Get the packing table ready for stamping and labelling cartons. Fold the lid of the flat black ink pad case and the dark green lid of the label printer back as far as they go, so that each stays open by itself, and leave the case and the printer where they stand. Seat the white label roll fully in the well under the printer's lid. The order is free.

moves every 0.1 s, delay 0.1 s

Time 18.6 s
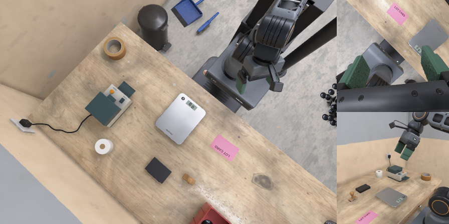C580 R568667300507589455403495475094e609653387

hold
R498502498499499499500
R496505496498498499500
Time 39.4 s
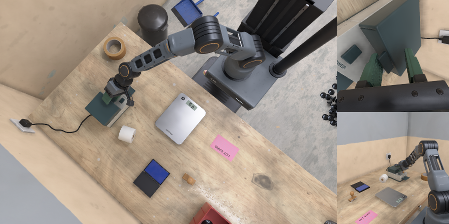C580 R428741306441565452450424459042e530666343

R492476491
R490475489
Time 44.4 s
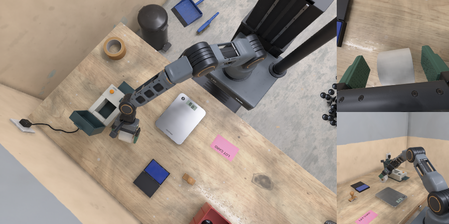C580 R447753263479574436405500531094e526678326

R500499500500500500460
R500499500500500500460
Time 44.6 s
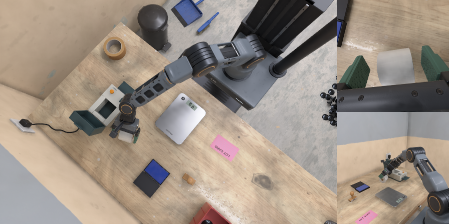C580 R447753263479574436405500531094e526678326

hold
R500500500500500500465
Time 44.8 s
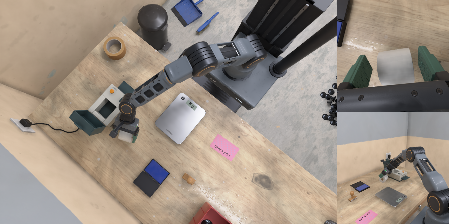C580 R447753263479574436405500531075e526678326

hold
hold
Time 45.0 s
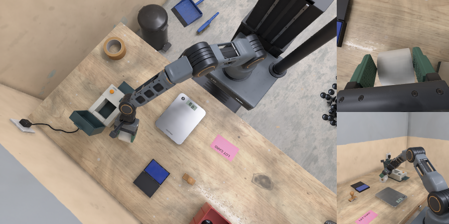C580 R447753263479574436405500531062e526678326

hold
hold
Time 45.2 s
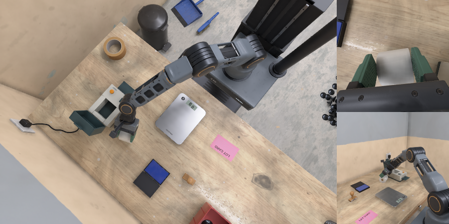C580 R447753263479574436405500531062e526678326

hold
R500495501500501500500
R499488503
R497477507499503502500
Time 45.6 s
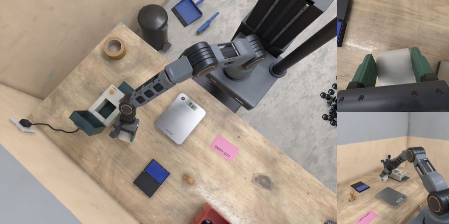C580 R447752264479574436405500532062e526677327

R494468512499505502500
R492462519499506502500
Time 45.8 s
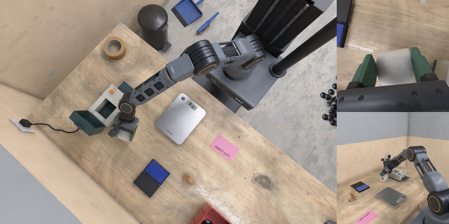C580 R446748265477574436406499534062e527675328

R489462526499508502500
R486467533500509501500
